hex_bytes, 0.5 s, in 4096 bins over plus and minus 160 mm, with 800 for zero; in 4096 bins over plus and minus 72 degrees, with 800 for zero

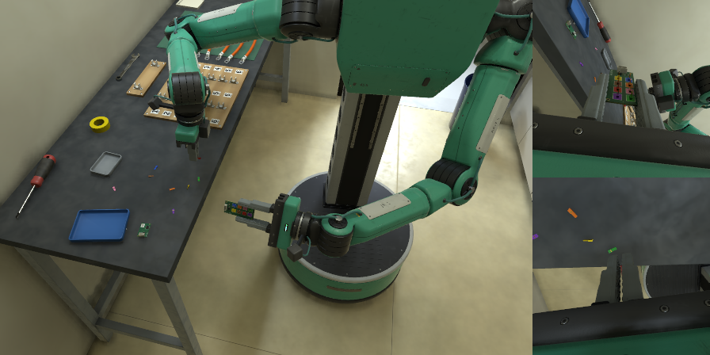R -189 752 726, -6 100 -4, 12 4 99, 4. L -50 717 519, -95 1 31, 15 -87 47, 29. Camera 1679, 0 76 65, 100 0 0

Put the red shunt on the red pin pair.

7D83903538F59DA4FEF19800800800800800800FFF
